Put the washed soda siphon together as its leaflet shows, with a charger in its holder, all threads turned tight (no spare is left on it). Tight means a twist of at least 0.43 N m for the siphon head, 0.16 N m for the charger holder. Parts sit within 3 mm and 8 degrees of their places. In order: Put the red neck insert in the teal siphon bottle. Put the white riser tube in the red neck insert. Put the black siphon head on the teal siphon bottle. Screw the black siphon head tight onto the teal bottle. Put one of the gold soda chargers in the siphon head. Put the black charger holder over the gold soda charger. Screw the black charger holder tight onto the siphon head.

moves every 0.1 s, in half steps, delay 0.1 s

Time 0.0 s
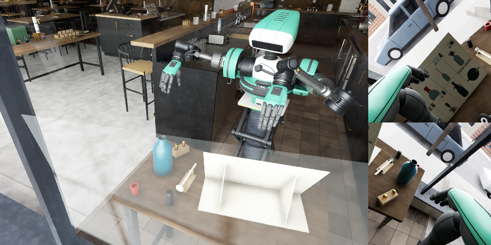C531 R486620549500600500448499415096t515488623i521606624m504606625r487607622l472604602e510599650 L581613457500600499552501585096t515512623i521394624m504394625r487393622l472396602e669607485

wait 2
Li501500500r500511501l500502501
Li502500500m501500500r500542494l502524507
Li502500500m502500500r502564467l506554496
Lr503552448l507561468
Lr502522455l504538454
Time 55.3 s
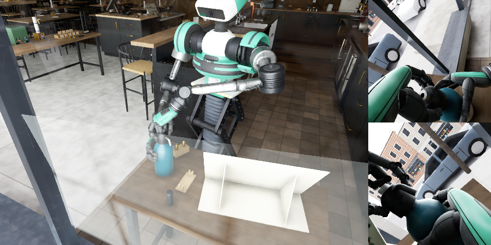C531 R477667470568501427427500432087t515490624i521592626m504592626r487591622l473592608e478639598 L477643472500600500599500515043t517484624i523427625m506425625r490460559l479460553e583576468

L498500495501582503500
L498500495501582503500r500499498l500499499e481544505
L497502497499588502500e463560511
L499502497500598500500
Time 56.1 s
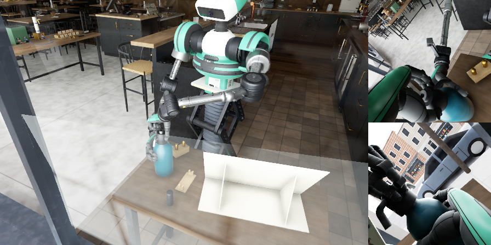C531 R477666470568501427427500432087t517491624i520593625m504593626r487592622l472592608e478639598 L477643471499600500541500409043t517484624i524427625m506425625r490458556l478458551e560587475

L497502501500598500500
L498500499497558501500
Rl500499500 L498502499498522499500
L499502497
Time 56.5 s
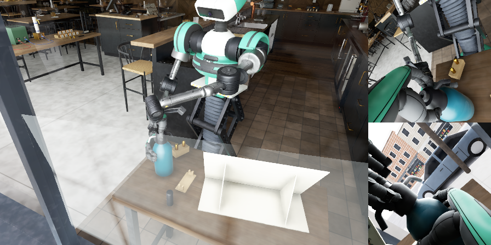C531 R476666470568501427427500432087t516491624i521593625m504593626r488592622l472593608e478639598 L476643471500600500497500400043t516483624i524426625m506424625r490458556l478458551e544584483

hold
Rt497510502l501497501 Lt496481497i499509499m500510498r499499499
L496500500t498492499i500504499m500504499r500499500
Lt500501500i500499500m500499500r500501500
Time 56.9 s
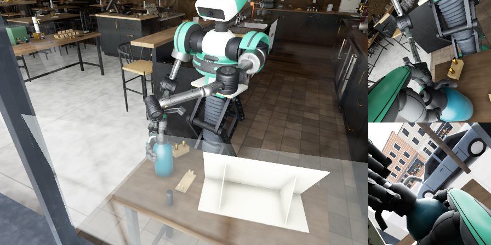C531 R476666470568501427427500432086t516491624i521593626m504593626r488592622l472593608e478639598 L477643471500600500497500400044t516484624i524426625m506424625r490457556l478458551e544584484

L498496499t500501500r500501500
L498492499t499502500i499499500m500499500
L498472499t499502500i499499500m500498500
L497452501501498503500t499504500i499498500m500497500
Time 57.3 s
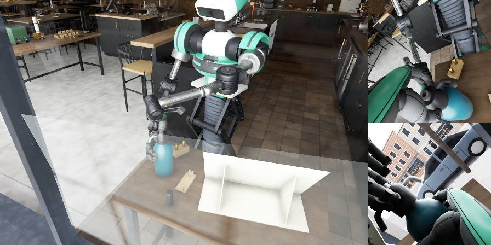C531 R477667470568501427427500432086t516491624i521592626m504592626r488591622l473593608e478639598 L476641470500600500497500400049t516486624i524422625m506422625r490458556l478458551e544584483

L500456500501464503500t500503500i500498500e556482460
L502478501500418500500t500501500i500497500r500500502l500501501e608496437
L504496500501386498500t499499500r500499504l500501504e635506434
L504500501502378501500r500501504l500501503
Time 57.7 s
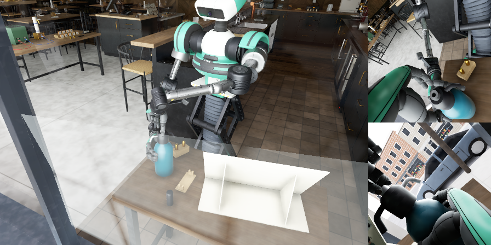C531 R477667470568501427427500432086t515490623i521591626m504592626r488591622l473592608e478639598 L476636471501600499541499409054t516488624i524420625m506419625r490458558l478459552e561582474

L502498501503382503500l501501505e619492465
L501498503501390503500r500503504l500500503
Rt500511503i500495500m501500500l498498501 L499498502501398503500l500500503
L499500502501406503500r500501503l500500502
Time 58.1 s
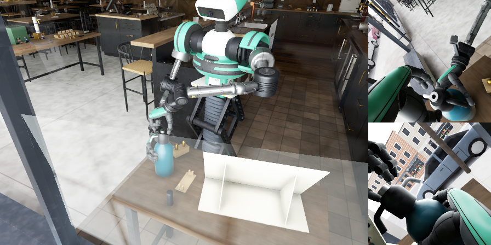C531 R477667470568501427427500432087t514489623i521590626m504592626r488591622l473592608e478639598 L477635471501600500593499463053t515487624i524419625m506419625r490461563l478460557e581579469

L499500502501414503500r500500502e532462495
L499500502499414502500e516474498
Rt500512503r499496500l500499500 L499500502500412500500r500499501l501500501
L499500502500406500500r500499501
